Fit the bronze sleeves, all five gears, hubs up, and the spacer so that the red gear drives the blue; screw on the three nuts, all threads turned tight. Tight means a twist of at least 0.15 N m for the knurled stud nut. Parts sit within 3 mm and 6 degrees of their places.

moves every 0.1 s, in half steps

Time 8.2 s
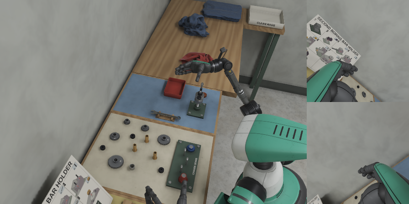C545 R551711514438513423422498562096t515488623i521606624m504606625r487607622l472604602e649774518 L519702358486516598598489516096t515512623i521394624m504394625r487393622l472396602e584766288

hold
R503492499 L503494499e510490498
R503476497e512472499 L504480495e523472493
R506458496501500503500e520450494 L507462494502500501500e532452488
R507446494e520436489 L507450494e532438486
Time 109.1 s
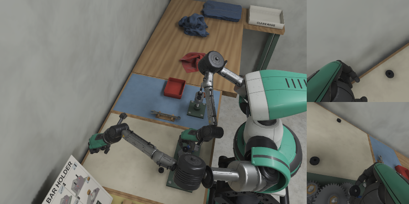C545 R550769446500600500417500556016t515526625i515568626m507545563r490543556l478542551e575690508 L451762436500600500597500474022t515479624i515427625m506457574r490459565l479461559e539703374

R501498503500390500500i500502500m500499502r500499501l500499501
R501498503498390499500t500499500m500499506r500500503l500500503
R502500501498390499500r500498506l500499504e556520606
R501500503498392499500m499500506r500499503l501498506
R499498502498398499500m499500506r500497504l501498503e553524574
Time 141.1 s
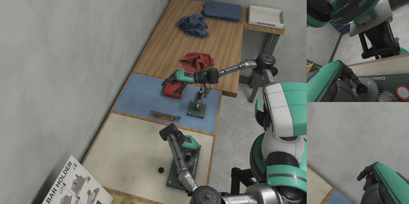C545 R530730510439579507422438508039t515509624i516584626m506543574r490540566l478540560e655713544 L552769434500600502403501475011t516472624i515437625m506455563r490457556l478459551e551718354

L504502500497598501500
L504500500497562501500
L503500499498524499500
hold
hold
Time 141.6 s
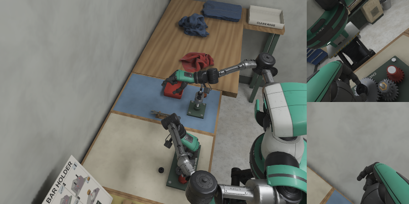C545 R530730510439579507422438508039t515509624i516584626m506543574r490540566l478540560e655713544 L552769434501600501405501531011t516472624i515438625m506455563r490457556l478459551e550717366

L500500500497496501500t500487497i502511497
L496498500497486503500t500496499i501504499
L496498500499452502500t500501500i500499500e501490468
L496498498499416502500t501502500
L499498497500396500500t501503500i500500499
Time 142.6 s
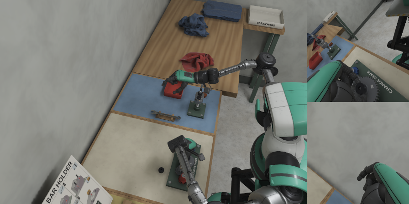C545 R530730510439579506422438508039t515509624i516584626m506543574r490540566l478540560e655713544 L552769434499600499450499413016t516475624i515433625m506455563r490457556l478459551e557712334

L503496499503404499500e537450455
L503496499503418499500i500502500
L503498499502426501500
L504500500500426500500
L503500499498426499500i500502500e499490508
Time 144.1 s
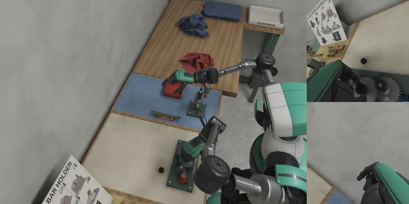C545 R530730510439579507422439508039t515509624i516584626m506543574r490540566l478540560e655713544 L552769434500600501590500544015t516474624i515434625m506455563r490457556l478459551e556694369

L502498501498388499500i501504499e516484568
L501498503500420500500i501503499e515486546
L499498502500466500500
hold
hold
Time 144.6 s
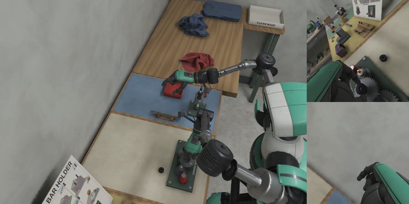C545 R530730510439579507422438508039t515509624i516584626m506543574r490540566l478540560e655713544 L552769434500600500542500591015t516474624i516434625m506455563r490457556l478459551e558691379

Lt499501500i500499500m500501506r500502505l500502504
Lt499497501i499498501m500502511r500503510l501502509
Li499497501m500501510l501502508
Lt500496500
Lt500494500
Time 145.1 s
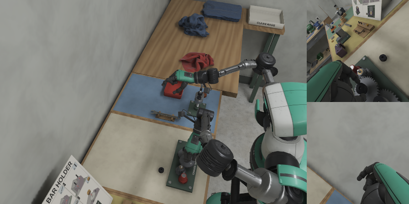C545 R530730510439579506422438508039t515509624i516584626m506543574r490540566l478540560e655713544 L552769434500600500542500591013t515471625i515431626m506457574r490460566l479461560e558691379

hold
Lt500497499i501504499
Lt500492497i501510498m500500498r500500498l500499498
Lt501486495i502515496m500500497r500500497l501500497
Lt501483494i502516495m500500497r500500497l501500497
L500500500500502500500t502483495m500500497r500500497l501500497
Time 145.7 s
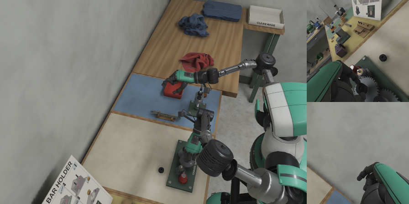C545 R530730510439579506422438508039t515509624i516584626m506543574r490540566l478540560e655713544 L552769434500600500542500591009t515470624i515435625m506456571r490460563l479461557e558691379

L500500500500532500500m500500497r500500497
L501498498500578500500m500500497r500500497l500500498
L503498499500604500500m500500497r500500497l500500498e503476444
L503500499500610500500
L503500499500612500500t501484495m500500497r500499498l500499498e504484412
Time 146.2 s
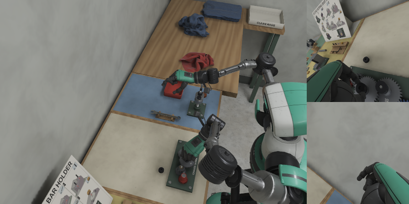C545 R530730510439579506422438508039t515509624i516584626m506543574r490540566l478540560e655713544 L552769434500600500585500552009t516469624i515434625m507456567r491460559l479461554e559687369

L502500501500612500500
L502500501500612500500i503516495m500500497r499499498l500499498e508508388
L500500500501612498500
L502500501501610498500e518530390
L502500501502608501500m500499499r500498499l500499499e524526408
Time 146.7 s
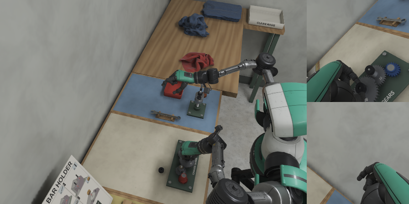C545 R530730510439579506422438508039t515509624i516584626m506543574r490540566l478540560e655713544 L552769433501600499583499444008t515468624i515434625m507456563r490459557l478459551e562691340

L502500501502598501500e523514434
L502498501502584501500
L501498503500576500500
L501498503500572500500e488552482
L501498503502574501500e479580484
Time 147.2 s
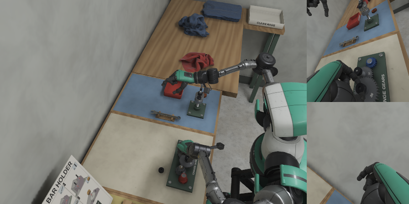C545 R530730510439579506422438508039t515509624i516584626m506543574r490540566l478540560e655713544 L552769433500600499519499402009t514469624i515434625m507455563r490457556l478458551e564698329

L501498503503576499500
L501500503500582500500
L501500503498594499500
L501498503498606499500e463538564
L501498503500612500500e463522582
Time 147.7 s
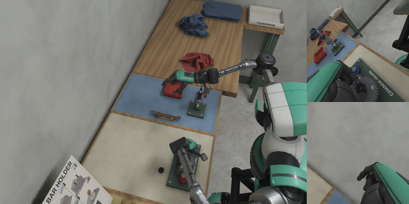C545 R530730510439579507422438508039t515509624i516584626m506543574r490540566l478540560e655713544 L552769434500600500441499419009t515469624i516435625m507455563r490457556l478458551e556713336

L502498501500612500500
L502498501500612500500e473512600
L502498501497614501500
L503498499497614501500e489498603
L503498499497592501500
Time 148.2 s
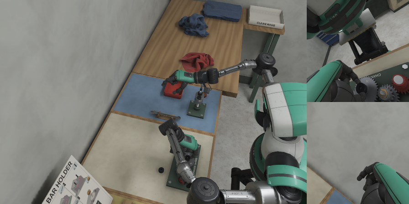C545 R530730510439579507422438508039t515509624i516584626m506543574r490540566l478540560e655713544 L552769434501600501400500510009t516469624i516435625m507455563r490457556l478458551e550716361

L503498499497548501500
hold
hold
L501498498
Lt501491497i501508498
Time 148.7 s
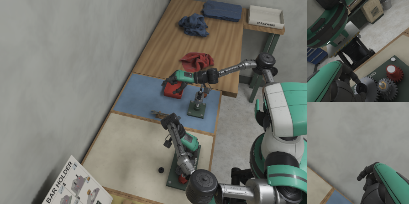C545 R530730510439579507422438508039t515509624i516584626m506543574r490540566l478540560e655713544 L552769434501600501405501530009t516469624i516435625m507455563r490457556l478458551e550716366

L501498498499496502500t500499500i500501500
L501498498499474502500t500501500i500499500
L501500498499436502500t500501500i500498500e501500448
L499500497500408500500t500501500i500498500
L499500497500394500500t501501500e513492407
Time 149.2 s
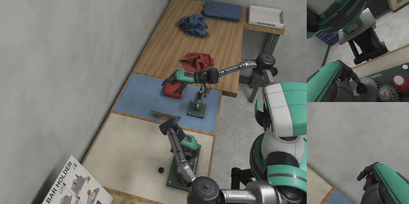C545 R530730510439579506422439508039t515509624i516584626m506543574r490540566l478540560e655713544 L552769434500600500401500490014t515472625i516432625m507455563r490457556l478458551e550716357

L501498498500388500500
L501498498502386501500i500501500e529484399
L501500498502388501500i500502500
L501500498503392499500t500503500i500501500m500501503r500501502l500501502e538472420
L503498499503398499500m500501506r500500503l500501504e535452441
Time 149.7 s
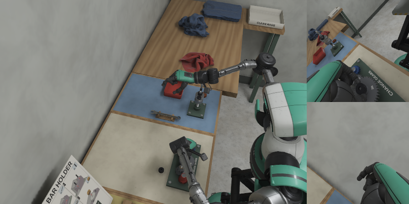C545 R530730510439579506422438508039t515509624i516584626m506543574r490540566l478540560e655713544 L552769434500600499458499409014t516474625i516433625m507456563r490458556l478459551e558711333

L503498499502410501500i500499500r500500503
L503498499502420501500r500500503l501501502e527442484
L503500499500426500500m500500502l501501502
L502498501500428500500m500500502r500500502l501501503e515440515
L502500501500428500500t499500500m500500502r500500502
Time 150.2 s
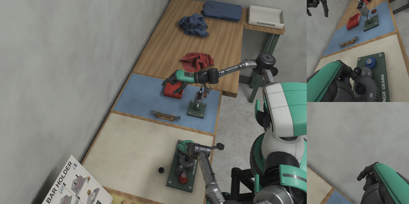C545 R530730510439579507422438508039t515509624i516584626m506543574r490540566l478540560e655713544 L552769433500600499531499405017t516476625i516432625m507457569r490458561l479461556e564696330

L502500501500424500500i499499500m500500502r500500502
L502500501500414500500m500500502r500500502l500500502e490472548
L499498502500406500500m500500502
L499498502500396500500m500500502r500501501e482468595
L501498503500390500500i500501500r500501501
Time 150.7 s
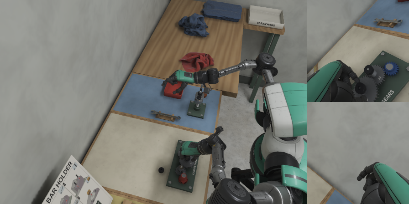C545 R530730510439579507422438508039t515509624i516584626m506543574r490540566l478540560e655713544 L552769433501600500591499458017t515476625i515430625m507457572r490458564l479461559e562688345

L501498503500388500500e489478618
L502500501500388500500m499500501r500501501
L500500500498386499500r500501501l500500501e496504603
L500500500499386497500r500501501
L502500501499388497500r500500501e499518576
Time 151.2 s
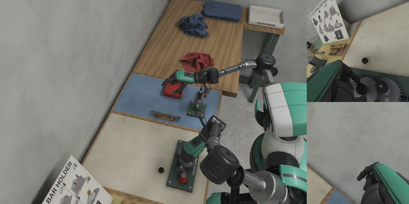C545 R530730510439579507422438508039t515509624i516584626m506543574r490540566l478540560e655713544 L552769434500600501582500557017t515476625i515431625m506457574r490460565l478461560e559687372

L502500501498392499500
L502500501498430499500
L500500500501474498500
hold
L501498498500500500500
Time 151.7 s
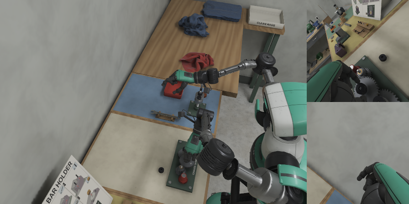C545 R530730510439579507422438508039t515509624i516584626m506543574r490540566l478540560e655713544 L552769434500600500542500591017t515476625i515431625m506457574r490460566l478461560e559690379

Lt500497500i500501500
Lt500494500i500504500
hold
L500500500t500495500i500505500
Lt500498499i500502499
Lt501492498i501508498m500499499r500500499l501500498
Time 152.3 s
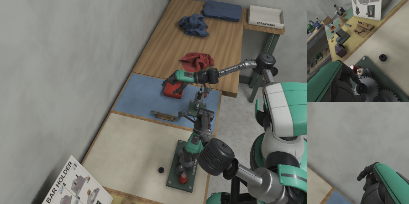C545 R530730510439579507422438508039t515509624i516584626m506543574r490540566l478540560e655713544 L552769434500600500543500590011t515471625i515433626m506457574r490460566l478461560e559690380

Lt501485495i502514496m500500497r500500497
Lt502483495i503516495l501500497
L500500500500504500500i503516495m500500497r500500497
L500500500500542500500i502516495m500500497r500500497l501500497
L500498500500586500500m500500497r500500497
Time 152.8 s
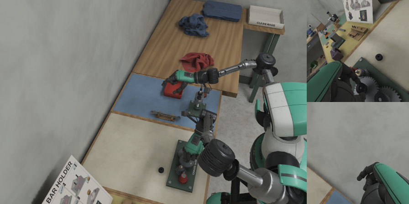C545 R530730510439579506422438508039t515509624i516584626m506543574r490540566l478540560e655713544 L552769434500600500553500585009t515470624i516435625m506457569r490460562l479461556e559689378

L500500500500606500500m500500497r500500497l500500498e504476443
L500500500500610500500m500500497r500500497l500500498
L502500501500612500500e504488412
L502500501500612500500m500500497r499499498l500499498
L502500501500612500500e508512388
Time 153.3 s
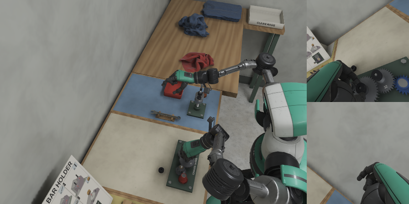C545 R530730510439579506422438508039t515509624i516584626m506543574r490540566l478540560e655713544 L552769433500600499600500499009t515469624i515434625m506457565r490460558l479460553e560686357

L502500501500612500500
L502500501502608501500m500499499r500499499l500499499e519528394
L502500501503604499500
L502500501501594498500
L502500501500580500500m500499500r500498499l500499499
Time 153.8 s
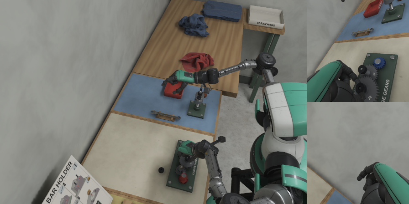C545 R530730510439579507422438508039t515509624i516584626m506543574r490540566l478540560e655713544 L552769433500600499549499413009t514469624i515434625m506456563r490459557l478459551e564693332

L501500503500574500500
L501498503502572501500e489554480
L501498503502574501500
L500500500500574500500
L500500500500584500500t502486496i502513497
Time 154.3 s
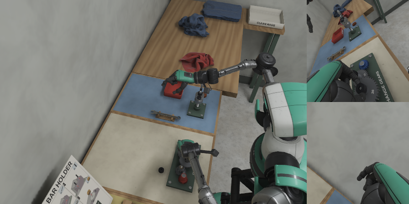C545 R530730510439579507422438508039t515509624i516584626m506543574r490540566l478540560e655713544 L552769433499600500483499401010t515470624i515435625m506455563r490457556l478458551e561705329

L502500501500596500500t502485495i502514496
L502500501500606500500t502484495e463540563
L502500501500612500500t502483495i503516495
L502500501498612499500t502484495e467518593
L502500501498612499500
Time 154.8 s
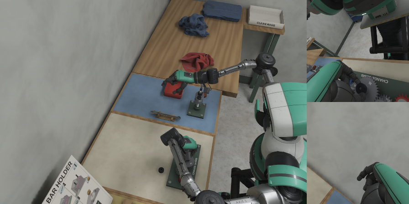C545 R530730510439579507422439508039t515509624i516584626m506543574r490540566l478540560e655713544 L552769434500600500408500461010t515470624i515435625m506455563r490457556l478458551e552714346

L502498501499612502500e482500604
L503498499499612502500
L501498498499588502500
L501498498497544501500
hold
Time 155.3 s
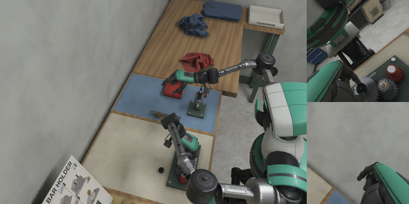C545 R530730510439579506422438508039t515509624i516584626m506543574r490540566l478540560e655713544 L552769434501600500405501531010t516470624i516435625m506455563r490457556l478458551e550716366

hold
hold
L501498498499496502500t501491498i501508498e501492498
L501500498500486500500t501500500i500501500e501492487
L499500497502452501500t500501500i500499500
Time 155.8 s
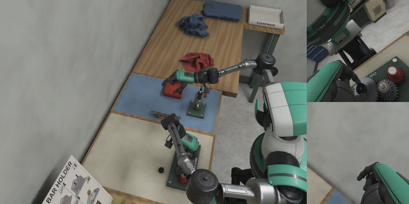C545 R530730510439579506422438508039t515509624i516584626m506543574r490540566l478540560e655713544 L552769434500600500404500527011t515471624i516435625m506455563r490457556l478458551e550715366

L499500497502416501500t500501500i500498500e503500429
L499500497500396500500t501502500i500498500
L499498497500390500500i500498500e517494403
L500498500502388501500
L502498501502388501500e533478407
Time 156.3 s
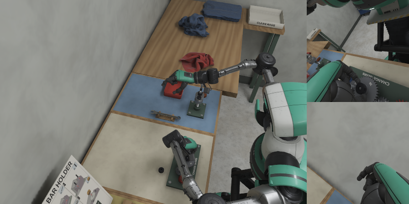C545 R530730510439579506422438508039t515509624i516584626m506543574r490540566l478540560e655713544 L552769434499600499426499432016t516474624i516431625m506455563r490457556l478458551e553714343

L503500499503390499500t500501500
L503498499504394500500t500502500m500501505r500501502l500501501e538456434
L503498499502406501500m500502507r500502506l501502505
L502498501502420501500m500502508r500502505l500502504e528442482
L502500501502426501500t499501500m500502504r500503504l501502506
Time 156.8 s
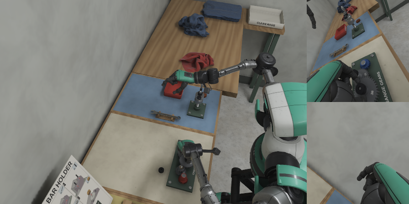C545 R530730510439579506422438508039t515509624i516584626m506543574r490540566l478540560e655713544 L552770433500600499505499400016t516475624i516431625m506457571r490459561l478460555e562702329

L504500500501428498500i499500500m500500502r500502503
L504498500501428498500m500499502r500501503l501500504e503486503
L503500499500428500500m500499502l500500502e489514510
L500500500500418500500
L499498502500406500500m500499502r500499501
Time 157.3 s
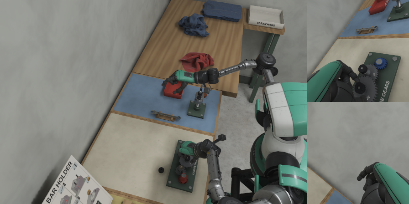C545 R530730510439579507422438508039t515509624i516584626m506543574r490540566l478540560e655713544 L553770433501600500569499428018t515476624i515430626m506457573r490461564l478461559e562697332

L499498502500396500500i500501500r500499501e474476587
L501500503500392500500r500499501
L501500503499388502500e478476617
L499500502497386501500
L500498500498388499500e493496609
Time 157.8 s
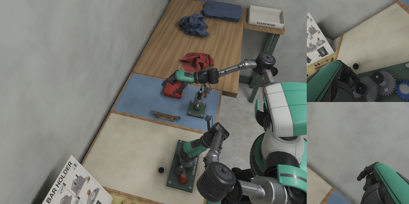C545 R530730510439579507422438508039t515509624i516584626m506543574r490540566l478540560e655713544 L552769434500600501598500521018t515476624i515430626m506456574r490460566l478461559e556693358

L500500500499388497500e500502598
L500500500498386499500e509492587
L500498500498386499500e511494573
L500498500498412499500e509498548
L500498500500458500500
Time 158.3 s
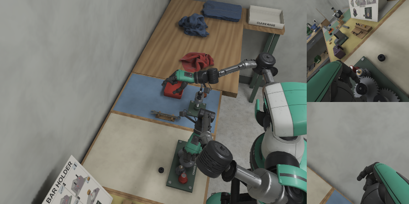C545 R530730510439579507422438508039t515509624i516584626m506543574r490540566l478540560e655713544 L552769434500600500543500590018t515476624i515430626m506456574r490460566l478461559e558692378

hold
L501498498501500498500
hold
hold
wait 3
L498500499
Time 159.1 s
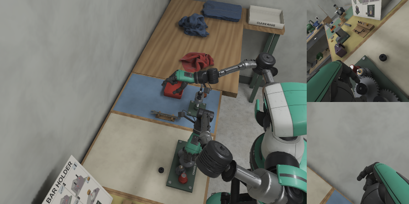C545 R530730510439579507422438508039t515509624i516584626m506543574r490540566l478540560e655713544 L552769434500600500543500591018t515476624i515430626m506456574r490460566l478461559e558692379

hold
hold
hold
Lt500495500i500506500
hold
Lt500495500i500506500
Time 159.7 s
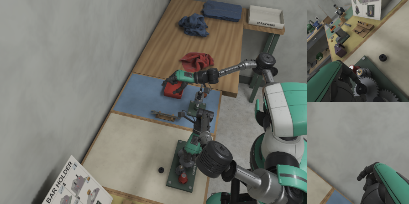C545 R530730510439579507422438508039t515509624i516584626m506543574r490540566l478540560e655713544 L552769434500600500543500591013t515473625i515434626m506456574r490460566l478461559e558692379

Lt500499499i500503499
Lt501493498i501509497m500500499r500500499l500500499
Lt501486496i502515495m500500497r500500497l501500497
Lt502482495i503517494
Lm500500497r500500497l501499497
L502498501500524500500m500500497r500500497l501499497
L502498501500568500500t502484495m500500497e504480471
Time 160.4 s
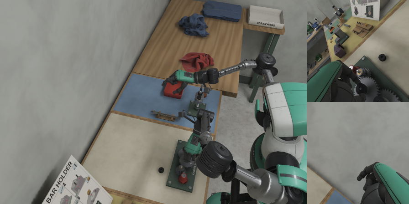C545 R530730510439579506422438508039t515509624i516584626m506543574r490540566l478540560e655713544 L552769433500600500548500587010t515471624i515436625m506456570r490460561l479460555e558691378

L502498501500600500500t501487496i502514496m500500497r500500497l500500498
L502498501500612500500t500487496i502516495m500500497l500500498
L502498501500612500500t500485496i503517495m500500497r500499497l500500498e504482417
L503498499502612501500m500500497l500499498
L503500499502612501500m500500497e509506390
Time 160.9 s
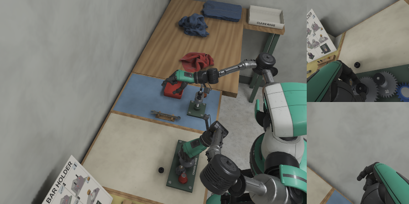C545 R530730510439579506422438508039t515509624i516584626m506543574r490540566l478540560e655713544 L552769433500600500600500507010t516470624i515435625m507456566r491459557l479460552e559687359

L502500501500612500500i503518494r499499499
L503500499500610500500m500499498l500499499e518528390
L503500499500608500500
L503500499500600500500r500498499e525514430
L503500499501586498500
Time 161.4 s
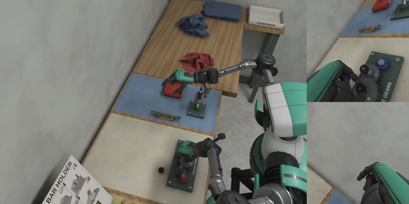C545 R530730510439579506422439508039t515509624i516584626m506543574r490540566l478540560e655713544 L552770433499600499559499419010t515470624i515435625m507455563r490458556l478458551e564693333

L502498501501576498500
L500498500501572498500e493544477
L500498500501572498500e481572483
L500498500501574498500t501490497i502514496
L500500500500580500500t500495499i501509498
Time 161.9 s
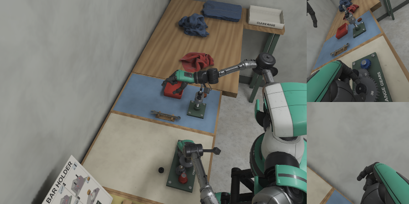C545 R530730510439579507422439508039t515509624i516584626m506543574r490540566l478540560e655713544 L552769434500600499494499400010t515470624i515435625m507455563r490457556l478458551e561705329

L500500500500592500500
L500498500500602500500t499493498i501510497
L498500499500610500500t500491498i502512497e465528574
L498500499500612500500t500493498i502510497
L500498500500612500500t499494498e473512595
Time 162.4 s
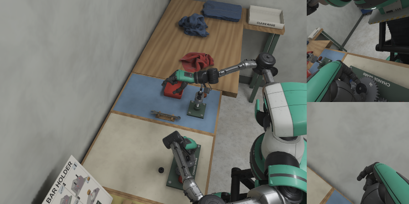C545 R530730510439579507422438508039t515509624i516584626m506543574r490540566l478540560e655713544 L552769434500600500415500447011t516471624i515435626m507455563r490457556l478458551e553715345

L501498498500612500500t499493498i501511497
L499498497499612502500t499494499i501509498e488496600
L498498499499598502500
L500498500497556501500m500500501l500500501
L501500498497518501500t500493498i502512497
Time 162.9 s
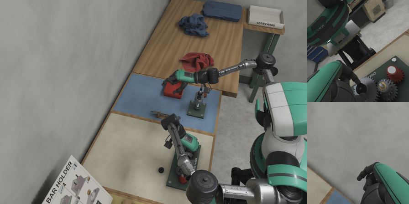C545 R530730510439579506422438508039t515509624i516584626m506543574r490540566l478540560e655713544 L552769434501600500405501530011t515471624i515435626m507455563r490457556l478458551e550716366

Lt499494498i501509497
hold
L498498499t500496499i501506499
L498498499500496500500t500499500i500501500
L499498497500480500500t501501500i500499500
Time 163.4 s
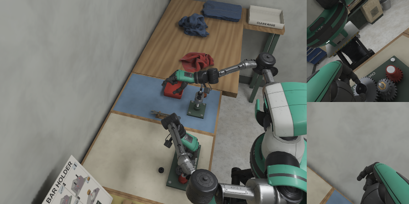C545 R530730510439579506422438508039t515509624i516584626m506543574r490540566l478540560e655713544 L552769434500600500405500530012t515471624i515434626m507455563r490457556l478458551e550716366

L499498497502444501500t500502500e501498454
L499500497502412501500t501502500i500499500
L499500497500396500500t500503500i500498500e511498406
L501500498501390498500i500498500e519488403
L500498500503386499500t500502500
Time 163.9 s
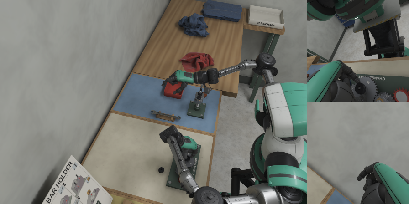C545 R530730510439579506422439508039t515509624i516584626m506543574r490540566l478540560e655713544 L551770433500600499411499455017t515475624i515431626m507455564r490457556l478458551e552715347

L502498501502386501500
L503500499503390499500e538470420
L503498499503396499500m500500501r500501501
L504498500503408499500m500501505r500502503l500500503e534448458
L504500500502420501500m500502507r500503504l501502505
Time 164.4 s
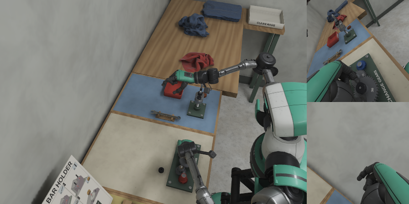C545 R530730510439579506422438508039t515509624i516584626m506543574r490540566l478540560e655713544 L552770433500600499488499401018t515476624i515430626m507455565r490458557l478458552e561706329

L504498502502426501500m500501507r500502506l500501503e521444496
L504500502501426498500m500500505l501502504e517440512
L503500499501426498500
L502498501500426500500m499500502r500500502l501501503
L502500501500418500500r500500502e490472546
